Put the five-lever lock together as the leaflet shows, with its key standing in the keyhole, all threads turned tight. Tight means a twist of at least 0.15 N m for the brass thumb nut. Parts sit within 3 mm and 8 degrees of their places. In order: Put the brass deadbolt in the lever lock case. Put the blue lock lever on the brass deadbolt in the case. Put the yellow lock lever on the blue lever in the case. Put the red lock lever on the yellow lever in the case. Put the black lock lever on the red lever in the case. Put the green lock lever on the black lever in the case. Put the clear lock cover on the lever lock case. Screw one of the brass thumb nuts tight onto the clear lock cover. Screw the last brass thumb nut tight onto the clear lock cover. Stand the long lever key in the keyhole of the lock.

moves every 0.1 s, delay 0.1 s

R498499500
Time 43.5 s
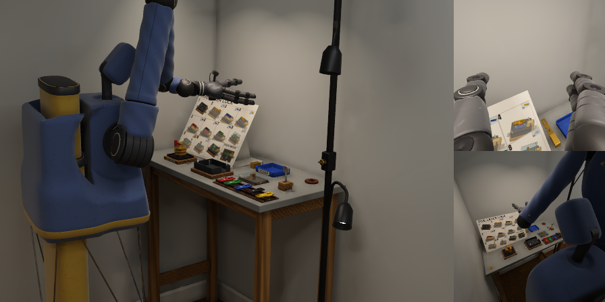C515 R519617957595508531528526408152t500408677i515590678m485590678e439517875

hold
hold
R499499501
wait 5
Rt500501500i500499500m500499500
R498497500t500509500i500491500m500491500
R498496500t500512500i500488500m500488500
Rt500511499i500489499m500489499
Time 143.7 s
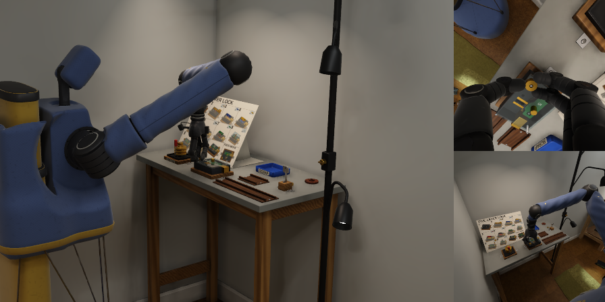C515 R470688930500600500518500598012t500482658i515517660m485516660e505573830

R500497500500454499500e494491499
R500497501500453499500m500502500
R500497501500453500500e493491500
R500499501499453500500
R500498501500453499500
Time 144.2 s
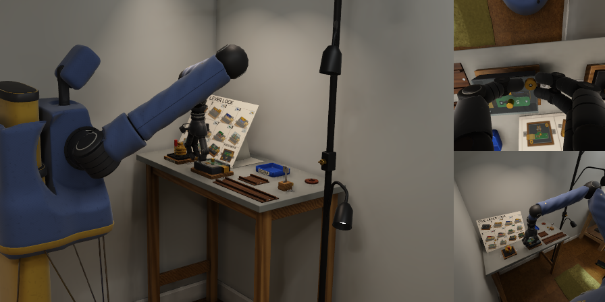C515 R471687931500600500430500571017t500479658i515519660m485519660e501567830

R499499501500453499500i500501500e493491500
R499499501500452499500
R499498501500451499500e491489502
R499499502500450500500
R499499501499451500500e492490502
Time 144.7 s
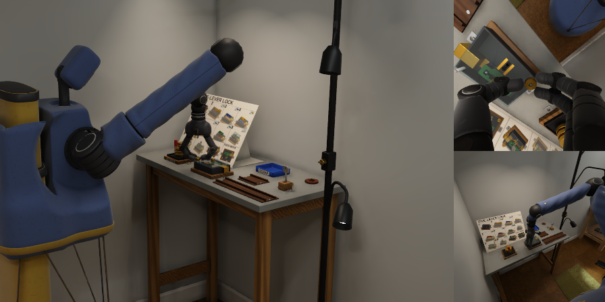C515 R471687931500600500400500497018t500479658i515520660m485519660e497561830

R498499501500451499500
R498498502500451499500e490489502
R498498501500451499500
R498498501500451500500e490489502
R497499500500451500500
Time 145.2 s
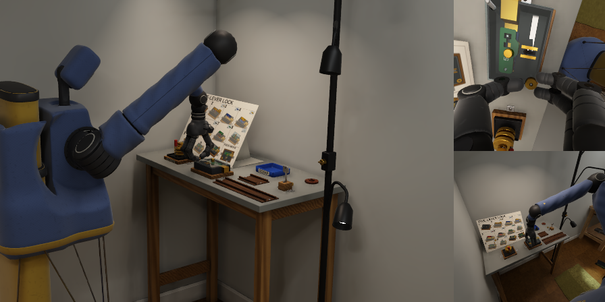C515 R471687932500600500442500418018t500479658i515520660m485519660e491555832

R498499501500451499500
R497499501500450499500e489490503
R498499500500450499500
R497498500500451500500e488489502
R498499499500451500500
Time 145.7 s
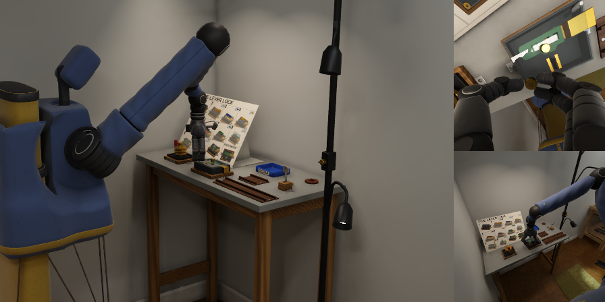C515 R470687932500600500539500408018t500479658i515520660m485519660e484548833

R498498499500450499500
R498499499500451499500e487489503
R498499500500451500500
R498499500500452500500
R499500499500454499500e487491504
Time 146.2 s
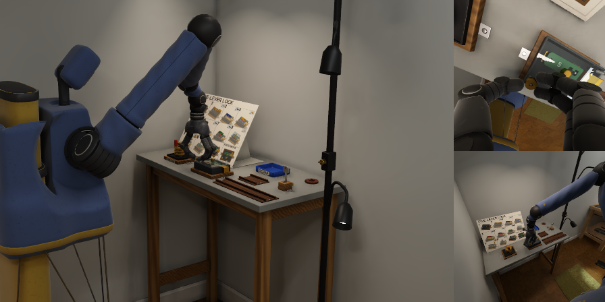C515 R470687931500600500597501477018t500479658i515520660m485519660e477542834

R499500499500460499500t500505500i500495500m500495500e492495503
R498500499500470499500e507506499
R499501499500481500500m500495500
Rt500499500i500500499m500499500
R498499500500498500500t500502498i500499499m500498499
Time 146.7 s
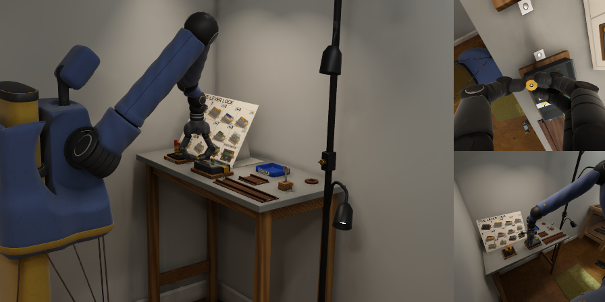C515 R470688931500600500597500525011t500482659i515516660m485516660e477542834

Rt500505497i500497498m500497498
Ri500497499
R499499501500503500500i500496499
R499499501500511500500
R499499501500521500500
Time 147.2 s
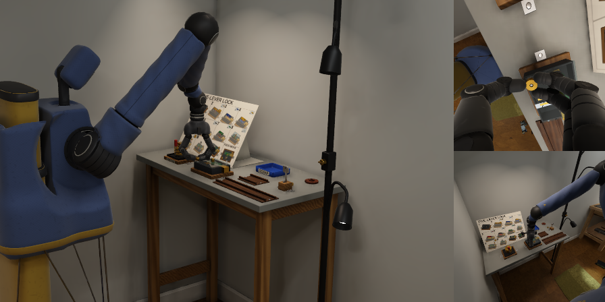C515 R470688931500600500598500522010t500483658i515516659m485516659e477542834

R499499501500532500500
R499499501500540500500t500505498m500496499
R499499502500545500500i500496498m500495498
R499499502500548501500t500506497i500495498e514513500
R499499501500549501500
